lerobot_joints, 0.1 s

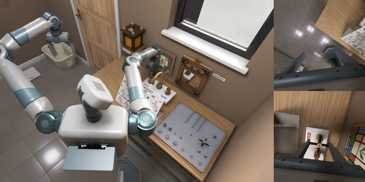R joints 93 -16 111 57 76 75 93, 771 -328 185, 0 0 -100, 75 -66 0, 83. L joints 129 45 -112 89 -63 98 -139, 605 323 514, 0 0 -100, 0 -100 0, 128. Torso joints 822. Base. Camera -328 -185 1279, 63 -1 -78, 2 -100 2
{"right_j1.pos": 93.0, "right_j2.pos": -16.2, "right_j3.pos": 111.0, "right_j4.pos": 57.2, "right_j5.pos": 76.4, "right_j6.pos": 74.7, "right_j7.pos": 92.5, "right_grip.pos": 65, "left_j1.pos": 129.5, "left_j2.pos": 44.6, "left_j3.pos": -111.7, "left_j4.pos": 89.3, "left_j5.pos": -63.0, "left_j6.pos": 97.6, "left_j7.pos": -138.8, "left_grip.pos": 100, "t1.pos": 822.5, "forward.pos": 0.0, "left.pos": 0.0, "turn_left.pos": 0.0}

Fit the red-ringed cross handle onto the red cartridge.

{"right_j1.pos": 92.7, "right_j2.pos": -16.3, "right_j3.pos": 111.0, "right_j4.pos": 57.2, "right_j5.pos": 76.6, "right_j6.pos": 74.4, "right_j7.pos": 92.7, "right_grip.pos": 57, "left_j1.pos": 129.5, "left_j2.pos": 44.6, "left_j3.pos": -111.7, "left_j4.pos": 89.3, "left_j5.pos": -63.0, "left_j6.pos": 97.6, "left_j7.pos": -138.7, "left_grip.pos": 100, "t1.pos": 822.5, "forward.pos": -0.1, "left.pos": 0.1, "turn_left.pos": 0.0}
